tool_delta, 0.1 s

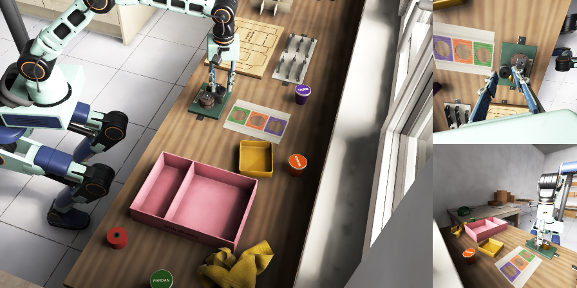R 34 922 1035, 0 100 1, -100 0 -4, 39. Base. Camera 1732, 1 76 65, 100 -2 0

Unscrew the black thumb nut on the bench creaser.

R500500500500500554500 B500500500
